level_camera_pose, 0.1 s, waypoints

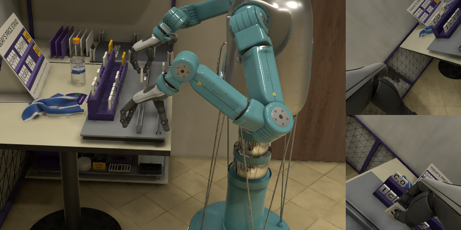R -90 633 1610, -5 100 0, -100 -5 1, 4, tips 15 35 124, 24 53 125, 7 54 125. L -49 625 1164, 0 100 0, 98 0 -22, 96, tips 15 12 123, 21 -106 124, 4 -106 125. Base. Camera 1599, 2 45 89, 100 -4 0
R477658653495600500400495501004t500500500i500500500m500500500 L488656541500600500598500478096t500500500i500500500m500500500 B500500500

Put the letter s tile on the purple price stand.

R471655665494600500400494501001t501510497i499496498m499495498
